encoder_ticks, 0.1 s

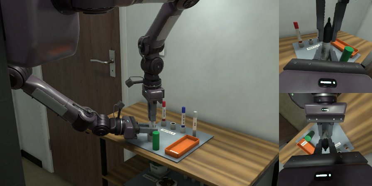R joints 90 21 -134 84 -46 4 -162, 481 -146 109, 0 0 -100, 68 74 0, 20. L joints 16 1 -68 47 17 22 -154, 486 -150 57, 67 -72 -18, -73 -68 0, 23. Torso joints 944. Base. Camera -541 -726 639, 80 50 -34, 52 -85 -1
3073,2281,521,3007,1528,2093,204,20,2231,2062,1277,2578,2247,2298,291,23,944,0,0,2048

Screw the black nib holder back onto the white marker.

3072,2284,523,3011,1527,2085,215,0,2231,2062,1277,2579,2247,2298,291,0,944,0,0,2048
